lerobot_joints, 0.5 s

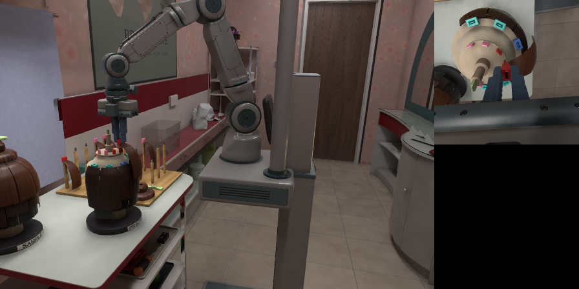R joints -20 15 17 113 -6 52 134, 413 249 1096, 0 0 -100, -100 5 0, 12. Torso joints 596. Base. Camera -76 1142 1355, 19 -94 -27, -98 -20 2
{"j1.pos": -20.5, "j2.pos": 15.2, "j3.pos": 17.2, "j4.pos": 113.2, "j5.pos": -6.0, "j6.pos": 52.4, "j7.pos": 133.7, "grip.pos": 11, "t1.pos": 596.4, "forward.pos": 0.0, "left.pos": 0.0, "turn_left.pos": 0.0}

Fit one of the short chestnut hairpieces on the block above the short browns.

{"j1.pos": -20.6, "j2.pos": 16.2, "j3.pos": 16.9, "j4.pos": 113.3, "j5.pos": -6.4, "j6.pos": 51.3, "j7.pos": 133.8, "grip.pos": 6, "t1.pos": 596.4, "forward.pos": 0.0, "left.pos": 0.0, "turn_left.pos": 0.0}
